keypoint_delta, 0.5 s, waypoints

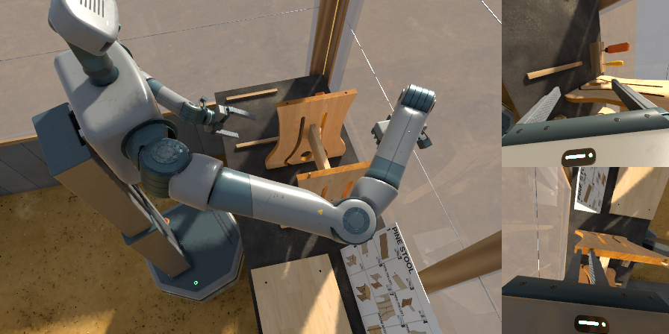R 370 905 526, -1 100 0, -98 -1 -19, 19. L -83 1186 853, 77 62 16, 60 -79 12, 128. Base. Camera 2099, -4 88 48, 100 5 0

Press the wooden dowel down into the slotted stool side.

R503527501501499501501500501 L500500500502497500496504499 B500500500
